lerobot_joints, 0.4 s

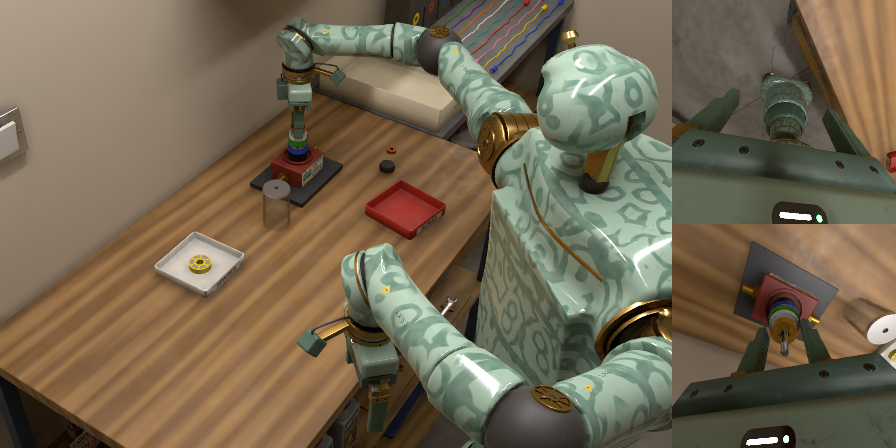R joints 15 92 -16 67 -115 100 130, 343 -694 142, 0 1 -100, 9 100 1, 42. L joints 124 31 -106 115 138 -94 108, 399 101 237, 0 0 -100, 0 -100 0, 110. Torso joints 334. Base. Camera 628 762 1118, -20 -74 -64, -97 22 4
{"right_j1.pos": 15.0, "right_j2.pos": 92.3, "right_j3.pos": -16.1, "right_j4.pos": 67.0, "right_j5.pos": -115.0, "right_j6.pos": 100.3, "right_j7.pos": 130.1, "right_grip.pos": 38, "left_j1.pos": 123.5, "left_j2.pos": 30.5, "left_j3.pos": -106.3, "left_j4.pos": 115.5, "left_j5.pos": 138.1, "left_j6.pos": -94.2, "left_j7.pos": 108.0, "left_grip.pos": 100, "t1.pos": 333.5, "forward.pos": 0.0, "left.pos": 0.0, "turn_left.pos": 0.0}

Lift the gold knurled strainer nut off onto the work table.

{"right_j1.pos": 14.3, "right_j2.pos": 92.9, "right_j3.pos": -16.3, "right_j4.pos": 67.0, "right_j5.pos": -113.3, "right_j6.pos": 99.2, "right_j7.pos": 115.7, "right_grip.pos": 20, "left_j1.pos": 123.5, "left_j2.pos": 30.5, "left_j3.pos": -106.3, "left_j4.pos": 115.5, "left_j5.pos": 138.2, "left_j6.pos": -94.2, "left_j7.pos": 108.1, "left_grip.pos": 100, "t1.pos": 333.5, "forward.pos": 0.0, "left.pos": 0.0, "turn_left.pos": 0.0}
